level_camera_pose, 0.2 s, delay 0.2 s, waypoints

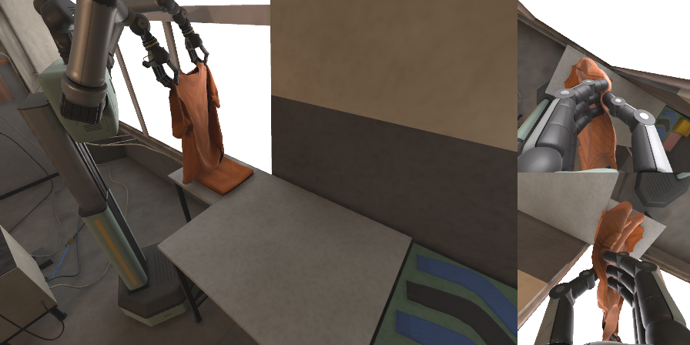R -382 298 1091, 30 95 8, -93 27 24, 3, tips 0 -11 144, 23 8 146, 0 10 146, -23 9 146. L -307 292 1405, 31 95 10, 93 -28 -23, 0, tips 0 7 143, 23 -3 144, 0 -11 147, -23 -5 145. Base. Camera 924, -2 59 81, 100 4 0
R404575523530595508407527524003t500500500i500500500m500500500r500500500 L423573601531595510593472477000t500500500i500500500m500500500r500500500 B500500500

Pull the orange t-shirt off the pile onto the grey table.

R409557520538592511408536513001t500502499i500501500m500499500 L420557602538592512592463487001t500493497i500499500m500507497
